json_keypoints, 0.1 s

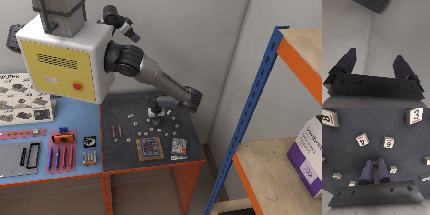R 323 -302 20, 0 0 -100, -41 91 0, 15. L 456 -118 517, 42 -53 -74, 78 62 -1, 94. Base. Camera -838 -524 1298, 71 12 -70, 23 -97 7
{"right": {"points": [322.9, -302.2, 140.5, 329.9, -318.2, 20.5, 315.5, -285.9, 20.5]}, "left": {"points": [406.0, -53.8, 605.3, 500.5, -82.2, 516.4, 411.4, -153.2, 517.3]}, "base": [0.0, 0.0, 0.000]}

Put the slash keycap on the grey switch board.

{"right": {"points": [322.8, -302.1, 151.5, 328.9, -316.0, 31.5, 316.5, -288.1, 31.5]}, "left": {"points": [406.0, -53.9, 605.3, 500.5, -82.2, 516.3, 411.4, -153.3, 517.3]}, "base": [0.0, 0.2, 0.000]}
